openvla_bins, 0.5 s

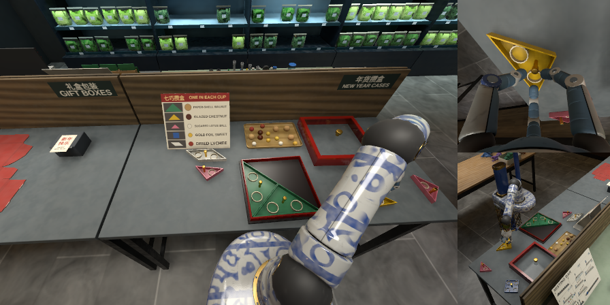R 594 148 765, 8 74 67, 76 -48 44, 28, tips 0 -22 147, 19 11 146, -19 11 147. Base. Camera 750, 0 -65 -76

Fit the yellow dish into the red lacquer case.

128 142 144 128 129 127 49 128 128 128 128 128 128 128 128 128 128 128 128
